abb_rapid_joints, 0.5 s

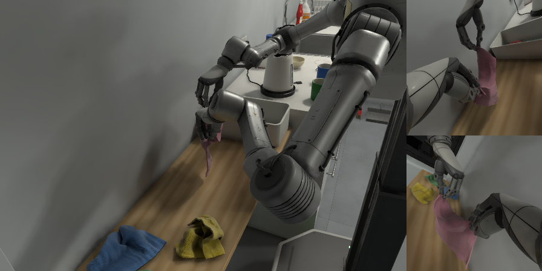R joints 46 39 -64 121 35 -50 31, 557 34 276, 13 21 -97, 50 83 25, 0, tips 19 49 131, 26 65 135, 6 65 136, -11 59 132. L joints 18 61 -49 136 25 -50 36, 494 184 237, 13 -11 -99, -76 63 -17, 0, tips 18 -45 133, 24 -62 136, 6 -59 134, -11 -56 131. Torso joints 926. Camera 139 1014 818, 35 -77 -54, -92 -38 -6
T_ROB_R: MoveAbsJ [45.7,39.1,-63.6,120.6,34.6,-50.1,30.6], vmax, fine, tool0;
T_ROB_R: g_MoveTo 0.0;
T_ROB_R: Set_thumb [18.6,49.0,130.5];
T_ROB_R: Set_index [25.8,65.0,135.4];
T_ROB_R: Set_middle [6.0,65.0,135.6];
T_ROB_R: Set_ring [-10.9,59.2,131.7];
T_ROB_L: MoveAbsJ [17.6,61.0,-48.5,135.6,25.4,-50.2,36.0], vmax, fine, tool0;
T_ROB_L: g_MoveTo 0.0;
T_ROB_L: Set_thumb [17.8,-45.3,132.6];
T_ROB_L: Set_index [24.4,-62.2,135.7];
T_ROB_L: Set_middle [6.3,-59.4,134.2];
T_ROB_L: Set_ring [-11.0,-55.7,131.2];
Set_torso [926.4];

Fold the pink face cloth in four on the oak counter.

T_ROB_R: MoveAbsJ [42.3,37.6,-63.4,130.9,24.8,-66.2,42.7], vmax, fine, tool0;
T_ROB_R: Set_thumb [20.6,70.2,119.5];
T_ROB_R: Set_index [22.1,45.9,127.5];
T_ROB_R: Set_middle [6.0,53.0,130.6];
T_ROB_R: Set_ring [-10.9,58.5,131.6];
T_ROB_L: MoveAbsJ [27.4,71.9,-50.7,136.2,46.1,-40.1,23.0], vmax, fine, tool0;
T_ROB_L: Set_thumb [20.8,-73.2,118.6];
T_ROB_L: Set_index [21.5,-42.1,126.6];
T_ROB_L: Set_middle [6.0,-52.5,130.8];
T_ROB_L: Set_ring [-11.0,-55.6,131.2];
